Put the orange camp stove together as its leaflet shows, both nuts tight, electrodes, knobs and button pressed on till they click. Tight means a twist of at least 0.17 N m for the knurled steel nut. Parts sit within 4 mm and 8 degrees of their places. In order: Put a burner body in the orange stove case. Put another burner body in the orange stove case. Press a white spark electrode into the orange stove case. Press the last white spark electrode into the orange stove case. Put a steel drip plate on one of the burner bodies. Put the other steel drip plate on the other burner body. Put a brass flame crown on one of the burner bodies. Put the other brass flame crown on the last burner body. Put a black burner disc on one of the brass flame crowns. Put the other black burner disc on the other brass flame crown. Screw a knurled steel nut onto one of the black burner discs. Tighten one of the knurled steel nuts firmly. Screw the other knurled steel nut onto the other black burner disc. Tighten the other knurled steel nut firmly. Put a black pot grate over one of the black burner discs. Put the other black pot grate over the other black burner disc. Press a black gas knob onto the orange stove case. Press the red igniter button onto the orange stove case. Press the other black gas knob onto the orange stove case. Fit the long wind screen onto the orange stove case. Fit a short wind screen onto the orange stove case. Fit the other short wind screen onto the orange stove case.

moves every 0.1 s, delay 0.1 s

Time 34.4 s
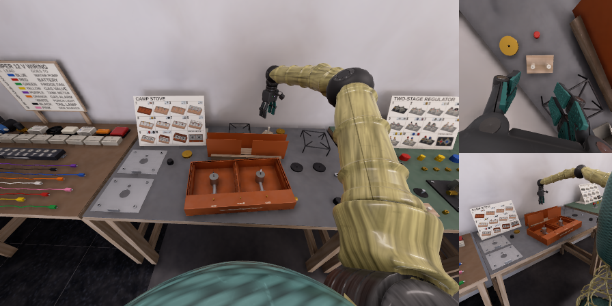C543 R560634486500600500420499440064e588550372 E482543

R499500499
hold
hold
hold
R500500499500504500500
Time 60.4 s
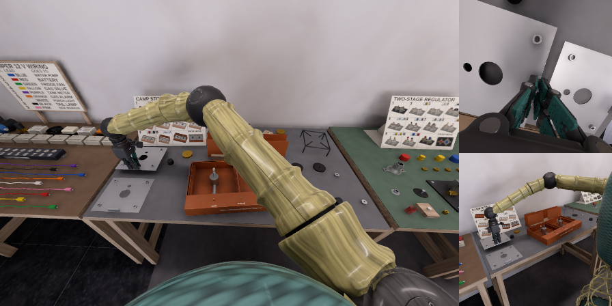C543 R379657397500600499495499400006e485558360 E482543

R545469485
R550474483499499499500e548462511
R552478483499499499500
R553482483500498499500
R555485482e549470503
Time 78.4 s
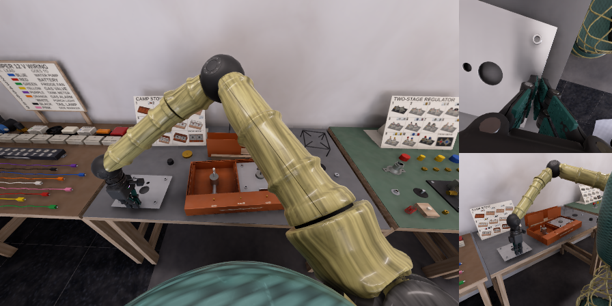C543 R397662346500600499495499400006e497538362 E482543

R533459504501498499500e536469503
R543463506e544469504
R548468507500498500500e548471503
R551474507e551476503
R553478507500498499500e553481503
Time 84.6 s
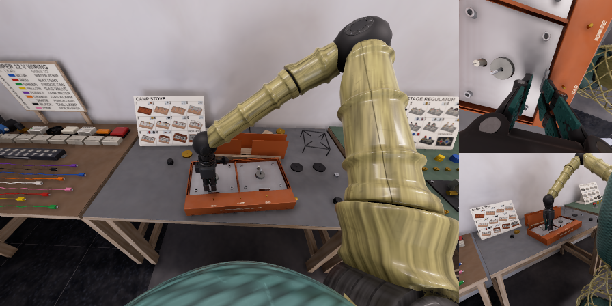C543 R478649362500600500504500400026e577522365 E482543

R460490546500506500529e471507509
R460495549500506500500e468510509
R462498551500506500525e468514509
R465501552501506500500e469518510
R467503554501506500500e469520510
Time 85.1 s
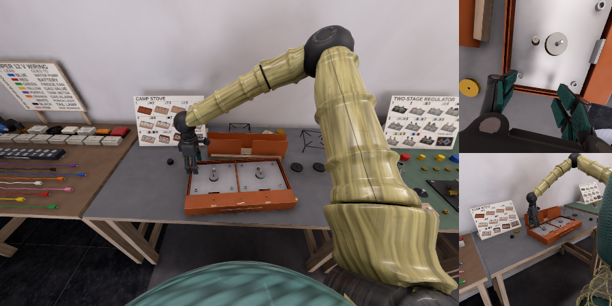C543 R457645388500600499493499400080e561526370 E482543

R470507556501506501500e469522509
R473512556501506501500e468526509
R476517556501505501500e467531509
R479522555502505500500e467533507
R483526547502505500500e470534506
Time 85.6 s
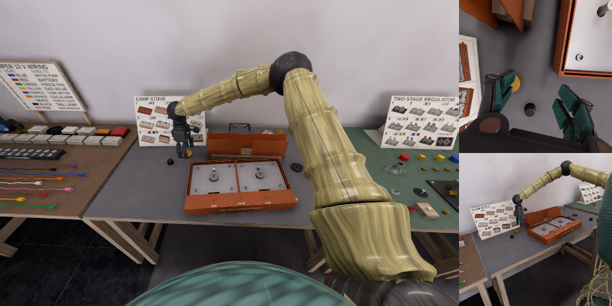C543 R442651419500600498483498402080e544540375 E482543

R488527537502504500500e476533505
R493524524e484523502
R498519512
R499511504
R500505501
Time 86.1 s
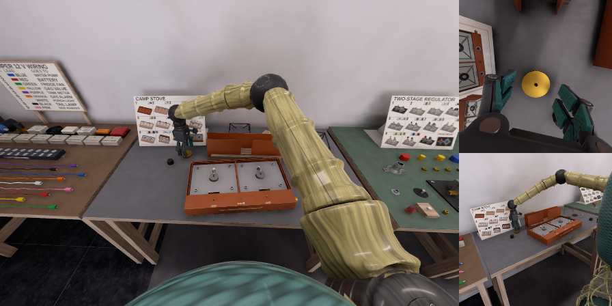C543 R438663433501600499478500402080e532555377 E482543

hold
hold
hold
R501506499500501501500
R501511498
R500513498
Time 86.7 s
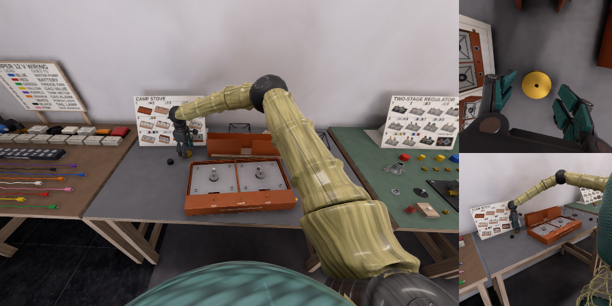C543 R438665433500600500478500403080e532556377 E482543

R500512499
R500508499
hold
hold
R500500500500500500467
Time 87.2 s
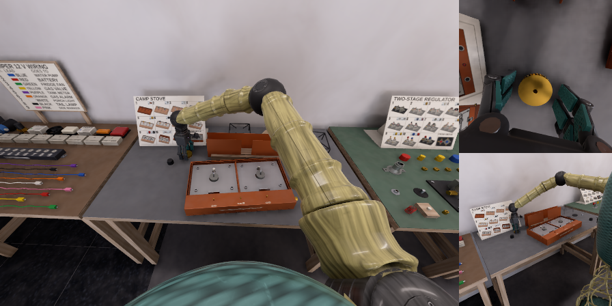C543 R438670433499600500477500403080e531559377 E482543

hold
hold
R500499500
hold
hold
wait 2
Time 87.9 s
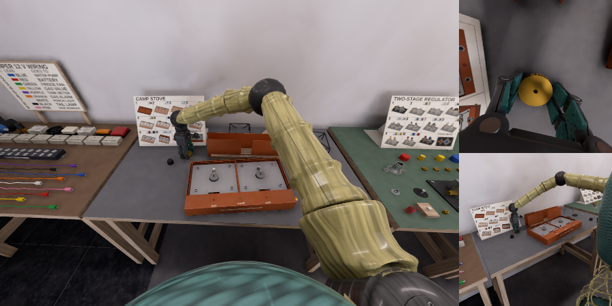C543 R438670433500600500477500403057e531559377 E482543

R501492499
R503484496500502500500e508490500
R509471488500505500500e517478499
R517463479499509500500e525465496
R525460469499513500500e533456493
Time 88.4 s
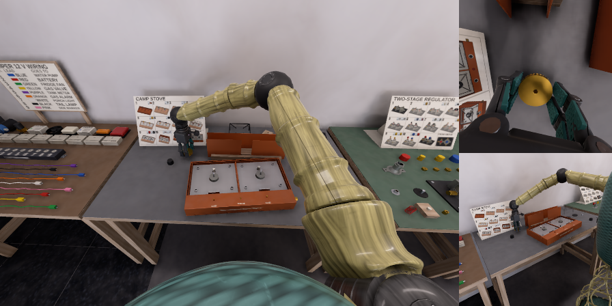C543 R442659428499600501470500405057e538549376 E482543

R531463461499517500500e538455491
R535468457499519499500e540456488
R538474454499520499500e539461486
R539481452498521500500
R540486452498521500500
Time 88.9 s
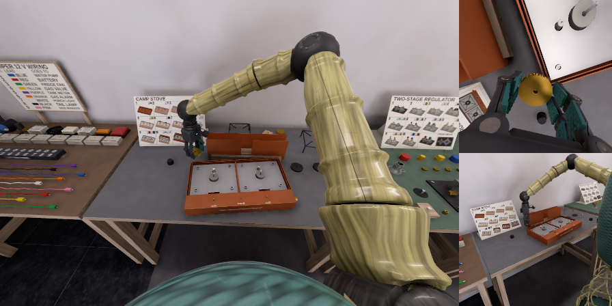C543 R459644407499600501442501419057e555529371 E482543

R539490452499521499500e532469482
R537495454499520499500
R532501461498517499500
R525505469498514500500e515488490
R516509479499510500500e509495495
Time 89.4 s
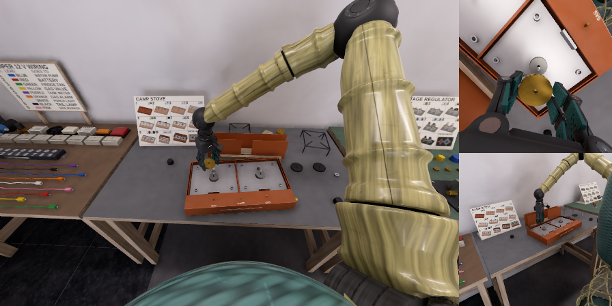C543 R478641384499600500417500445057e572513362 E482543

R509510488500505499500e502499499
R504508494500502499500
R501505498
hold
hold
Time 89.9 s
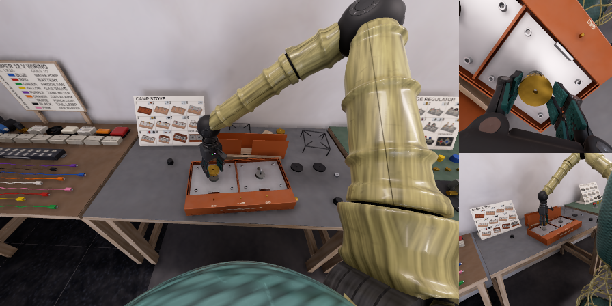C543 R482645379500600500413500451057e574512360 E482543

hold
R500500500
R500501500
R500502500499501500500
R500504500
R500505500500500500500
R500505500
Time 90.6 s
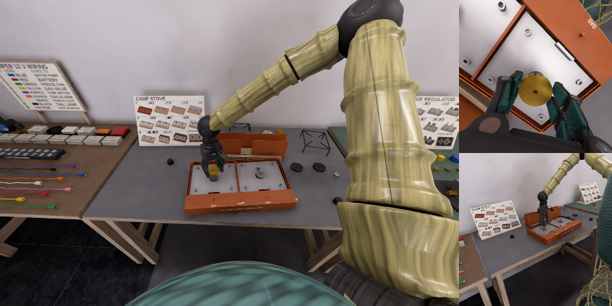C543 R482646379500600499413499452057e573513361 E482543

R500505499
R500506499
R499506500
R499505500
R500505500
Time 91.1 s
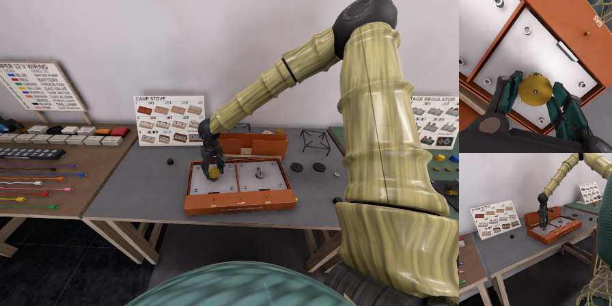C543 R482650379500600500413500451057e572514362 E482543

R500505499
R500505499
R500505500
R499505500e501505503
R499505500
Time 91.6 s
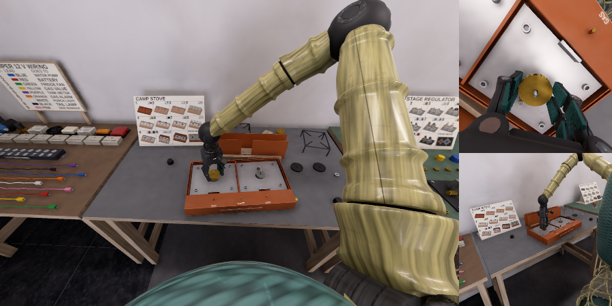C543 R482653379500600499413500451057e570515363 E482543

R500505500
R500505500
R500503499
hold
hold
